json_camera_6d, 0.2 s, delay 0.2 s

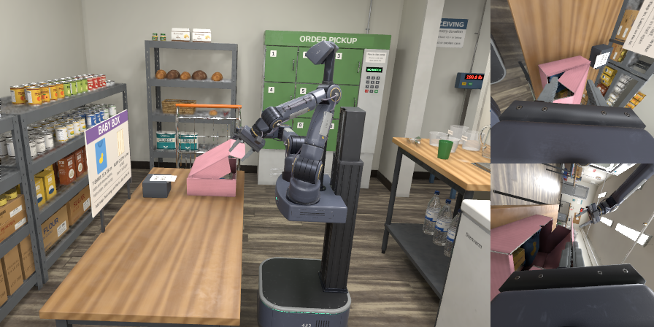R -24 -110 1963, 1 30 -95, 35 -90 -28, 2. L -33 -41 1586, -63 65 43, -76 -61 -20, 56. Base. Camera 666, 4 -95 -30
{"right": {"position": [-0.024, -0.110, 1.963], "rotation": [0.937, 0.332, 0.109, 0.349, -0.895, -0.277], "gripper": 0.002}, "left": {"position": [-0.033, -0.041, 1.586], "rotation": [-0.133, 0.450, -0.883, -0.764, -0.614, -0.197], "gripper": 0.056}, "base": [0.000, 0.000, 0.000]}

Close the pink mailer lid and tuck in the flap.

{"right": {"position": [-0.027, -0.104, 1.964], "rotation": [0.883, 0.446, 0.146, 0.469, -0.843, -0.265], "gripper": 0.000}, "left": {"position": [-0.033, -0.041, 1.586], "rotation": [-0.133, 0.450, -0.883, -0.764, -0.614, -0.197], "gripper": 0.056}, "base": [0.000, 0.000, 0.000]}
